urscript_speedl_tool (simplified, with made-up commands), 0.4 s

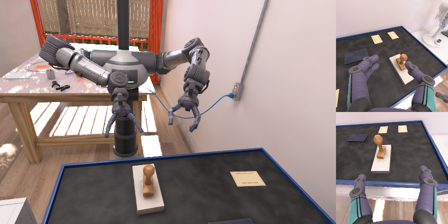R -97 334 454, 28 53 -80, -95 0 -33, 83, tips 0 -50 96, 8 49 97, -8 49 97. L 59 257 401, -25 47 -85, -96 0 29, 42, tips 0 27 96, 8 -27 97, -8 -27 97. Camera 1397, 5 49 87, 100 -10 0

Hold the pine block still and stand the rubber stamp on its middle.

halt
